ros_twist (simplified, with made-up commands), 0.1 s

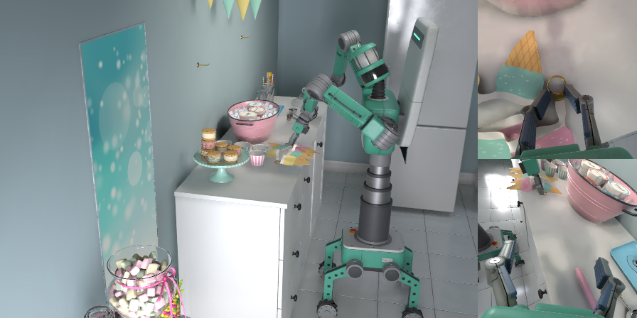R 333 -491 132, 49 66 -57, 83 -56 7, 116. L 459 -113 15, 40 -13 -91, -31 -95 0, 28. Base. Camera 287 2689 1016, 15 -92 -36, -99 -16 0

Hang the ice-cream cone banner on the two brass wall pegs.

right_twist: {linear: {x: 0.000, y: 0.000, z: 0.000}, angular: {x: 0.00, y: 0.00, z: 0.00}}
right_gripper: {position: 0.116}
left_twist: {linear: {x: 0.000, y: 0.000, z: 0.000}, angular: {x: 0.00, y: 0.00, z: 0.00}}
left_gripper: {position: 0.028}
cmd_vel: {linear: {x: 0.000, y: 0.000}, angular: {z: 0.00}}
